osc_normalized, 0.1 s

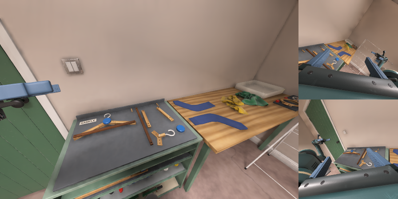R 279 -337 425, 54 84 -7, 83 -54 -13, 110. L 317 230 442, 64 -77 -7, -70 -62 36, 110. Base. Camera 120 3 536, 85 2 -52, 2 -100 0

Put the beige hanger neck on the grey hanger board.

[0.000, 0.000, 0.000, 0.000, 0.000, 0.000, -1.00, 0.000, 0.000, 0.000, 0.000, 0.000, 0.000, -1.00, 0.022, 0.044, -0.017]
